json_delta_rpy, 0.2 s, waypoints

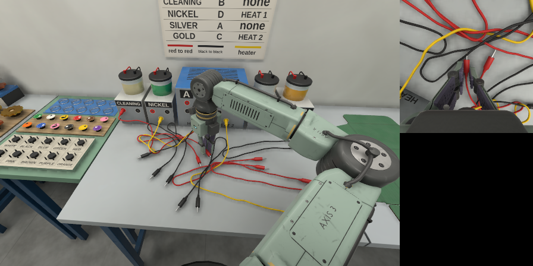R 697 14 820, -1 0 -100, -64 77 0, 11. Base. Camera 240 5 1299, 75 5 -66, 6 -100 0

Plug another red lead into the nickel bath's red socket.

{"arm": {"position": {"x": 1.7, "y": 4.8, "z": 4.3}, "rotation": {"roll": 0.3, "pitch": 0.0, "yaw": -1.0}, "grip": 0.00}, "base": {"forward": 0.1, "left": 0.0, "turn_left": 0.0}}
